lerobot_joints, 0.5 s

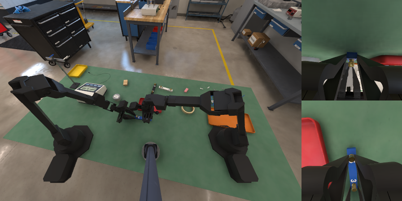R joints 73 35 74 0 71 -8, 208 11 887, 0 -1 -100, -99 17 0, 11. L joints 45 16 139 106 44 -150, 224 114 867, -13 -82 -56, 99 -16 1, 19. Head 0 55. Camera -88 0 1508, 57 0 -82, 0 -100 0
{"right_j1.pos": 73.0, "right_j2.pos": 35.2, "right_j3.pos": 73.9, "right_j4.pos": -0.1, "right_j5.pos": 71.4, "right_j6.pos": -7.5, "right_grip.pos": 16, "left_j1.pos": 44.8, "left_j2.pos": 15.5, "left_j3.pos": 138.7, "left_j4.pos": 105.9, "left_j5.pos": 44.2, "left_j6.pos": -150.0, "left_grip.pos": 29, "pan.pos": 0.0, "tilt.pos": 55.0}

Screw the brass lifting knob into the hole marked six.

{"right_j1.pos": 72.9, "right_j2.pos": 35.2, "right_j3.pos": 74.0, "right_j4.pos": 0.0, "right_j5.pos": 71.4, "right_j6.pos": 47.2, "right_grip.pos": 8, "left_j1.pos": 44.8, "left_j2.pos": 15.5, "left_j3.pos": 138.7, "left_j4.pos": 105.9, "left_j5.pos": 44.2, "left_j6.pos": -150.1, "left_grip.pos": 22, "pan.pos": 0.0, "tilt.pos": 55.0}
